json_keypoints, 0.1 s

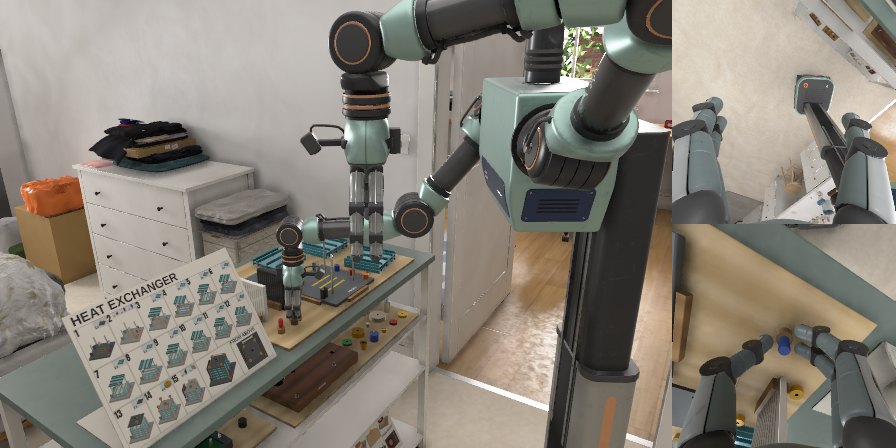R 581 -243 47, 0 0 -100, 1 100 0, 23, tips 0 -21 146, 12 19 147, -12 19 146. L 363 370 515, 0 0 -100, 0 -100 0, 126, tips 0 75 145, 12 -74 147, -12 -74 147. Base. Camera 343 1037 759, 9 -94 -33, -100 -8 -3
{"right": {"points": [581.0, -243.0, 166.9, 580.7, -264.7, 47.0, 581.0, -222.1, 46.9], "thumb": [0.0, -20.5, 145.7], "index": [11.5, 19.5, 146.5], "middle": [-11.5, 19.0, 146.2]}, "left": {"points": [363.7, 370.2, 635.2, 363.5, 296.9, 515.3, 363.5, 443.0, 515.1], "thumb": [0.0, 75.1, 145.4], "index": [11.5, -74.1, 146.5], "middle": [-11.5, -74.1, 146.5]}, "base": [0.0, 0.0, 0.000]}

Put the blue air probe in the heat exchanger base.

{"right": {"points": [581.3, -243.1, 167.0, 581.0, -260.0, 47.1, 581.2, -227.0, 47.0], "thumb": [0.0, -14.7, 145.7], "index": [11.5, 15.0, 146.5], "middle": [-11.5, 15.6, 146.2]}, "left": {"points": [363.9, 370.1, 635.1, 363.7, 296.9, 515.2, 363.7, 443.0, 515.0]}}
